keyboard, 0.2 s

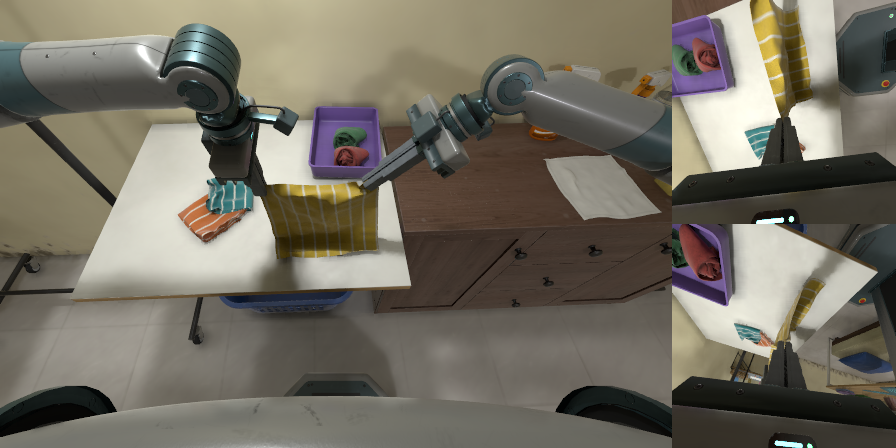R 67 424 381, -69 72 -6, 20 12 -97, 2. L -147 434 373, 0 98 18, -1 18 -98, 2. Base. Head 0 56. Camera 1444, 0 83 56, 100 0 0

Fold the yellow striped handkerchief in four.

R> f15 w18 k1 x2 L> f14 w17 k1 z3
